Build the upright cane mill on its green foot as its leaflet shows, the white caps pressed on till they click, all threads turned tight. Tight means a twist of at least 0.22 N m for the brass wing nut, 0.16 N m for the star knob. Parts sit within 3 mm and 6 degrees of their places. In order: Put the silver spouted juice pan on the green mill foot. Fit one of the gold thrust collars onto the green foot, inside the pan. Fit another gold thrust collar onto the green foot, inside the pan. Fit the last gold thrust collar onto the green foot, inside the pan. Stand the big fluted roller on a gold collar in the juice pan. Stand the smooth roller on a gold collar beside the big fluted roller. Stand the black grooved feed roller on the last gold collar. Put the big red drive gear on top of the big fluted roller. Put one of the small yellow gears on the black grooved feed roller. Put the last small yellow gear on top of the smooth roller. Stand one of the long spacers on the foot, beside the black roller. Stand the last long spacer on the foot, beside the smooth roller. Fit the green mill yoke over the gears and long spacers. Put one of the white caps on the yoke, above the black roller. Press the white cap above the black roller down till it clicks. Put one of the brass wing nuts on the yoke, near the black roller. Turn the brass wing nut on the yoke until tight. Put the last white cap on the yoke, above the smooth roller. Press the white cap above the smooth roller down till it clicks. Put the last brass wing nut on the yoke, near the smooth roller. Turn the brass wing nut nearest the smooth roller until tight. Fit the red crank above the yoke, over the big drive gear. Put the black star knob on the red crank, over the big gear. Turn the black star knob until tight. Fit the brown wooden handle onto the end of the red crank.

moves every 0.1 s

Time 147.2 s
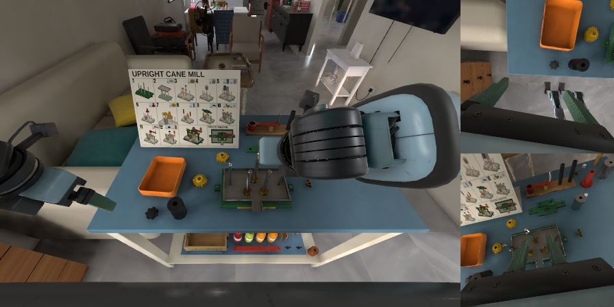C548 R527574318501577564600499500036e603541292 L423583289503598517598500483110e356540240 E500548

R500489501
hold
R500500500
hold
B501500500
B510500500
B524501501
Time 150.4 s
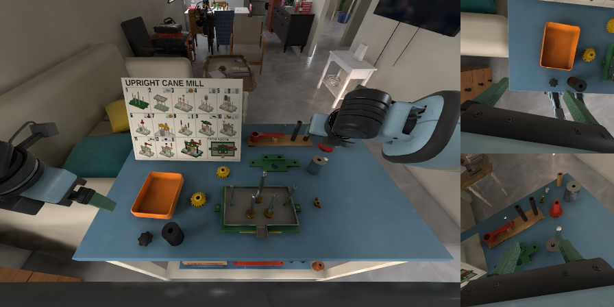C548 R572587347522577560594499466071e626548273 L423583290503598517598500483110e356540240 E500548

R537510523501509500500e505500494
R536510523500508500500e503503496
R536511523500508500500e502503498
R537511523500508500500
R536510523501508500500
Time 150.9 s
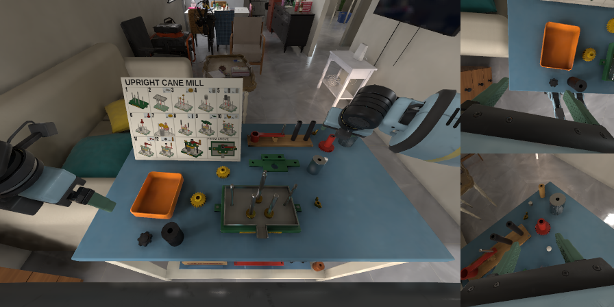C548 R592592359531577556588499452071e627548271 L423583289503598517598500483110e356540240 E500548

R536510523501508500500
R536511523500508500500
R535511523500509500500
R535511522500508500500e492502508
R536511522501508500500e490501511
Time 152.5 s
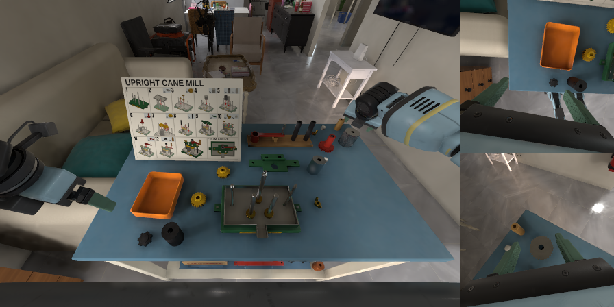C548 R628603382545576546571500429071e617553281 L423583289503598517598500483110e356540240 E500548

R501515498
R501519499
R500520499499501500500
R499518499
R499512500
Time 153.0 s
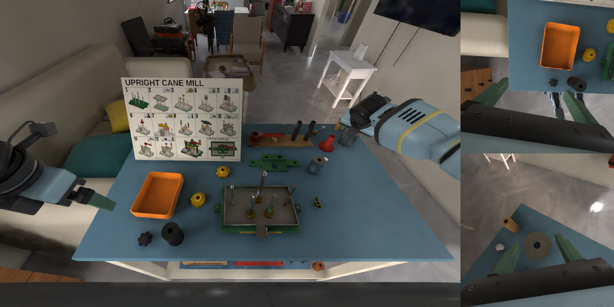C548 R628613381546577545570500429071e616557281 L423583289503598517598500483110e356540240 E500548

R500508500
R500503500
R500501500
R500500500500500500460
R500500500500500500460
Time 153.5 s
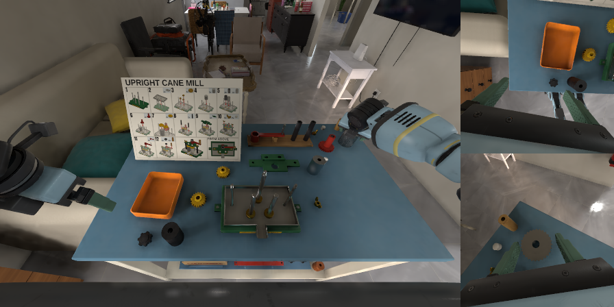C548 R628615381546577545570500429069e616558281 L423583289503598517598500483110e356540240 E500548

R500500500500500500460
R501500500500500500460
R501500500500500500490
R501500500500500500490
R501500500500500500490
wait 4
R500494500
R499486499
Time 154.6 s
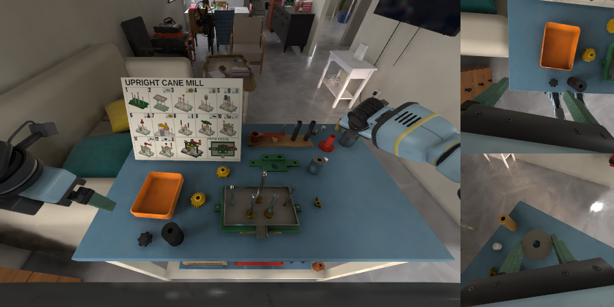C548 R628615380546577544570499429055e616558281 L423583289503598517598500483110e356540240 E500548

R493473495e508485496
R484463492
R476459486
R472460482
R471461482
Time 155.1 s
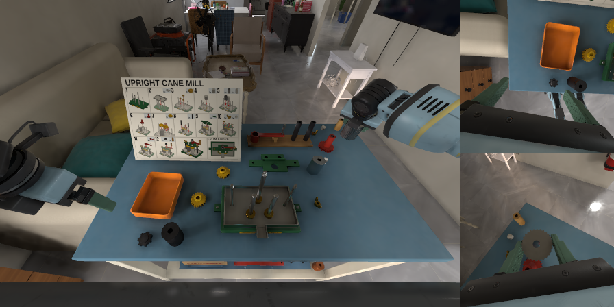C548 R618597374546577544570499429055e621551278 L423583290503598517598500483110e356540240 E500548

R471463482
R471463482e505486496
R471463481e503485498
R471463481e500486501
R470462481e499486501
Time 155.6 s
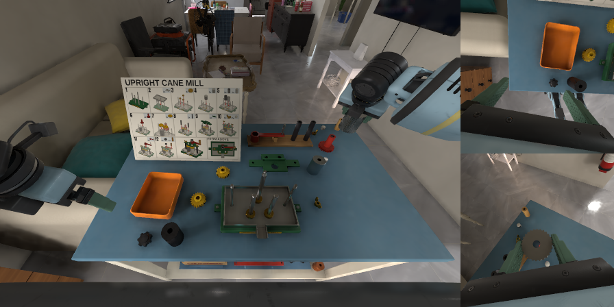C548 R603579364546577544570499429055e622544277 L423583289503598517598500483110e356540240 E500548

R470462481e497486503
R470462482501499499500e495486505
R470466482501497499500e495486504
R471469483501493500500e497488502
R472477485501485500500e504491495
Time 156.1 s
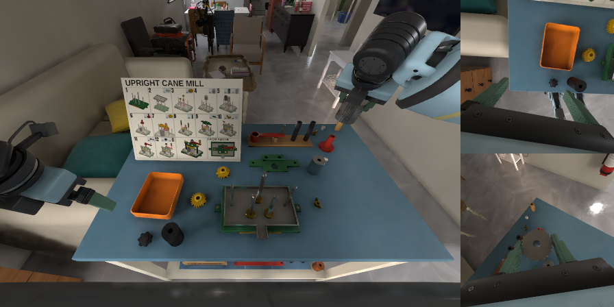C548 R588563355542577548576500435055e621537278 L423583289503598517598500483110e356540240 E500548

R472488486500476499500e511498489
R473491488501469500500e516499483
R472495487501465500500e517502481
R472494486502465500500e517503480
R471496485501464499500e515503481
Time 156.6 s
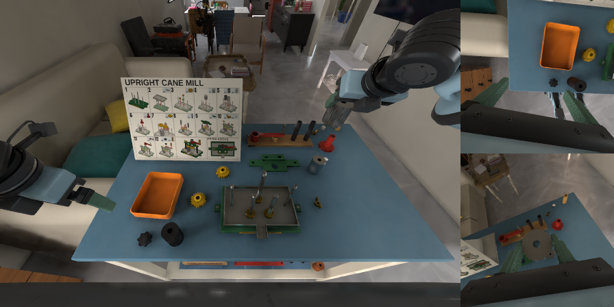C548 R573562348507577563599500489055e628538270 L423583289503598517598500483110e356540240 E500548

R472496486501464499500e513504483
R471495485501464500500e511504485
R472497484501465500500e508503488
R472494483502464500500e506502491
R473496482502464500500e503503495
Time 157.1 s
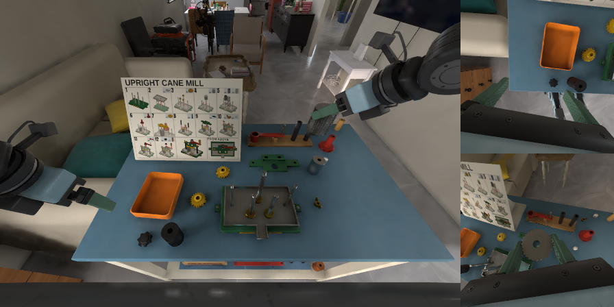C548 R558562339466577554584499554055e633540262 L423583289503599517598500483110e356540240 E500548

R473496482501465500500e500502500
R474494482501465501500
R474496482501465501500
R474497481501464501500
R475496480501464501500
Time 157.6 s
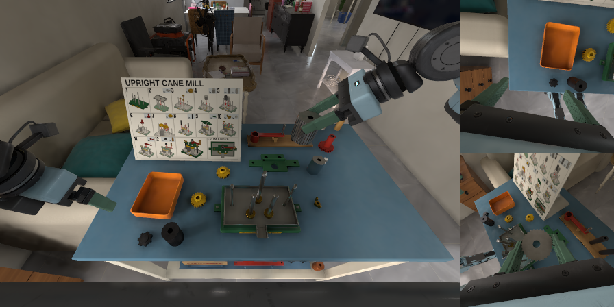C548 R544562330440577521532500595055e631543266 L423583290503598517598500483110e356540240 E500548

R476496480501464500500e485504520
R478496480501465500500e481502523
R478497480501464501500e478503525
R478498480501464501500e475503526
R479497480501465501500e472502526
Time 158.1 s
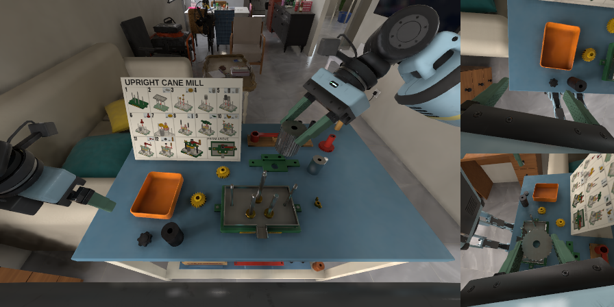C548 R532561319440577479466499594055e620545279 L423583289503598517598500483110e356540240 E500548

R481496480500465500500e468501526
R482497481500465500500e465500526
R482499482500465501500e464499524
R485501485500470501500e468500519
R488502488500477500500e474500514
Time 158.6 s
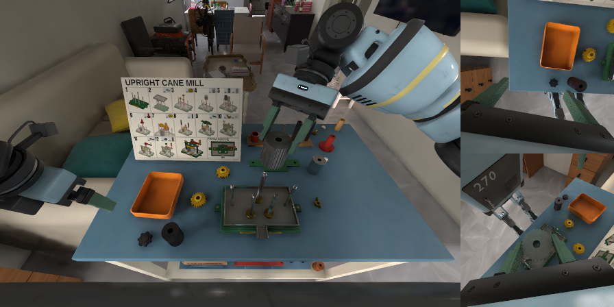C548 R523562309463577448418500557055e602545292 L423583289503598517598500483110e356540240 E500548

R493503493500487500500e485501507
R498502497500495501500e495502502
R500500500500498501500
R501499500
hold
hold
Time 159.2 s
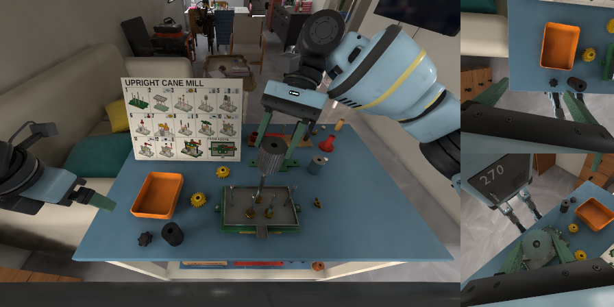C548 R521564308468577445413499550055e598546294 L423583290503598517598500483110e356540240 E500548

hold
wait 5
R500498500
R498500500
R498501500
R498502500499500499500
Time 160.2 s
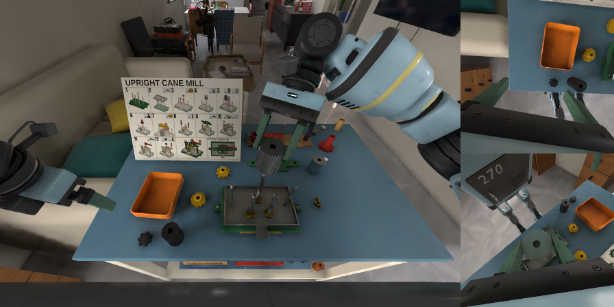C548 R521565308468577445413500550055e597547294 L423583290503598517598500483110e356540240 E500548

R499502500
R499502500500500500500
R500502500
R501502500
R501503500
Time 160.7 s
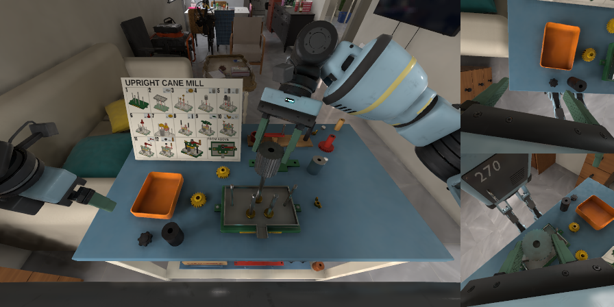C548 R521568308469577445413500550055e597548294 L423583290503598517598500483110e356540240 E500548

R500503500
R500502500
R500502500
R500503500
R501503500
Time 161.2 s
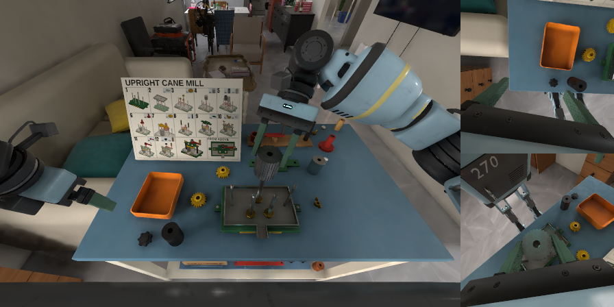C548 R520571308469577445413500550055e597550294 L423583290503598517598500483110e356540240 E500548

R501502500
R500502500
R500502500
R500502500
R500502501
